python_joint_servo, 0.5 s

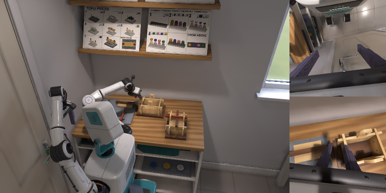R joints 118 12 62 114 74 66 -32, 70 -687 126, -16 -54 -82, -96 28 0, 36. L joints 156 -3 -104 53 -25 115 -116, 304 -30 315, 0 0 -100, 0 100 0, 128. Torso joints 205. Base. Camera -367 827 1242, 20 -79 -58, -97 -24 -1
right.servo_j([2.054, 0.218, 1.091, 1.992, 1.291, 1.152, -0.555])
right.gripper.move(0.036)
left.servo_j([2.724, -0.059, -1.813, 0.929, -0.436, 2.010, -2.027])
left.gripper.move(0.128)
torso.move(0.205)
base.move(0.000, 0.000, 0.000)

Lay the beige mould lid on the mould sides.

right.servo_j([1.795, 0.311, 1.103, 1.548, 1.095, 1.463, 0.464])
right.gripper.move(0.042)
